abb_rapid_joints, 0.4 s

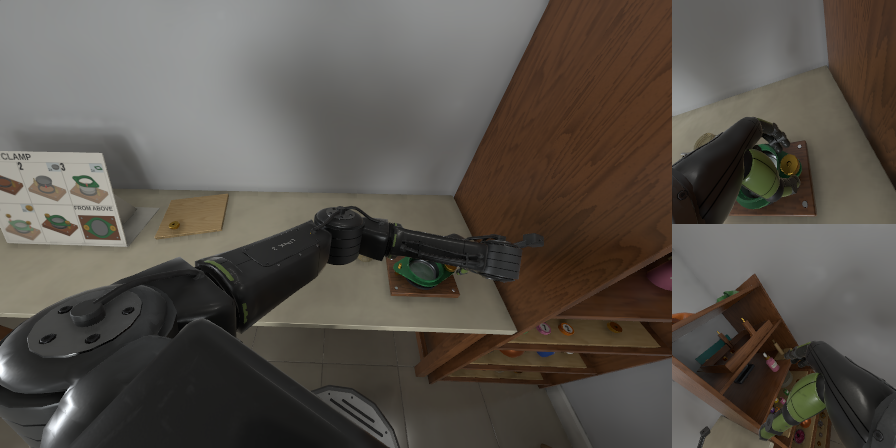R joints -44 32 112 138 102 -75 70, 207 -456 430, 80 47 -37, 53 -85 6, 96, tips 15 -12 123, 21 106 124, 4 106 125, -13 107 122, -28 104 102. L joints 68 -5 -86 68 29 -94 122, 555 -73 84, 18 -16 -97, -70 -71 -1, 44, tips 15 -17 124, 24 -76 125, 6 -76 125, -10 -40 66, -21 -39 59. Torso joints 451. Base. Head 29 47. Camera 90 35 620, 59 33 -73, 49 -87 0
T_ROB_R: MoveAbsJ [-44.0,32.2,111.9,138.2,102.4,-74.7,70.4], vmax, fine, tool0;
T_ROB_R: g_MoveTo 96.0;
T_ROB_R: Set_thumb [14.9,-12.1,123.1];
T_ROB_R: Set_index [21.1,105.7,124.2];
T_ROB_R: Set_middle [3.9,106.3,125.3];
T_ROB_R: Set_ring [-12.5,106.7,121.6];
T_ROB_R: Set_little [-28.2,104.4,102.2];
T_ROB_L: MoveAbsJ [67.9,-5.2,-86.0,67.6,28.5,-94.3,122.5], vmax, fine, tool0;
T_ROB_L: g_MoveTo 43.8;
T_ROB_L: Set_thumb [14.9,-17.3,124.2];
T_ROB_L: Set_index [23.9,-76.0,125.1];
T_ROB_L: Set_middle [6.2,-76.3,125.2];
T_ROB_L: Set_ring [-10.0,-40.3,66.0];
T_ROB_L: Set_little [-21.1,-38.7,59.1];
Set_torso [451.4];
Set_base [0.0,0.0,0.0];
Set_head [29.1,47.2];

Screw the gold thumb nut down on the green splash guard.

T_ROB_R: Set_thumb [14.9,-12.0,123.1];
T_ROB_L: MoveAbsJ [67.7,-5.4,-86.1,67.3,28.2,-94.2,122.6], vmax, fine, tool0;
T_ROB_L: g_MoveTo 41.9;
T_ROB_L: Set_thumb [14.9,-19.3,124.2];
T_ROB_L: Set_index [23.9,-75.0,125.1];
T_ROB_L: Set_middle [6.2,-75.3,125.2];
T_ROB_L: Set_ring [-10.1,-40.3,65.8];
T_ROB_L: Set_little [-20.7,-38.9,58.7];
Set_base [-0.1,-0.1,0.0];
